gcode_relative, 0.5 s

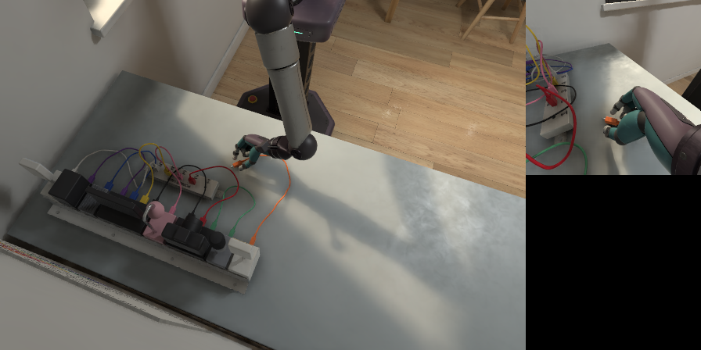R 526 44 805, 50 -41 -76, -64 -76 0, 14, tips 15 26 125, 15 67 126, 7 43 74, -10 40 66, -22 39 60. Base. Camera 969 316 1797, -39 -17 -90, -37 93 -1

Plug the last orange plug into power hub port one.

G91 G1 X-0.7 Y-0.5 Z-6.8 A0.0 B0.0 C0.0 S14.0
